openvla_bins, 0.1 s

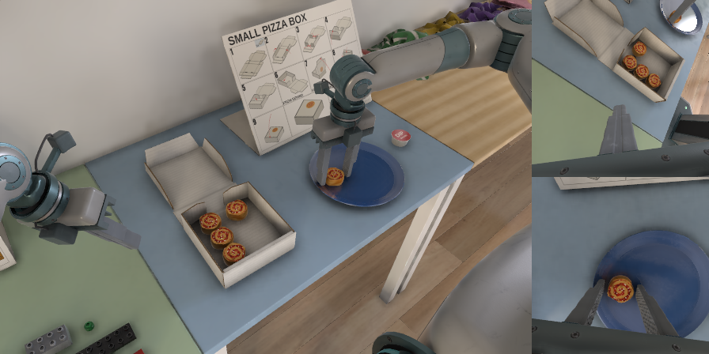R 162 -6 934, -1 70 71, 91 -29 31, 59. L -231 109 675, 37 43 82, 92 -7 -38, 0. Base. Camera 1421, 1 -70 -71

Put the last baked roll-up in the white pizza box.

128 128 128 128 128 128 112 128 128 128 128 128 128 1 128 128 128
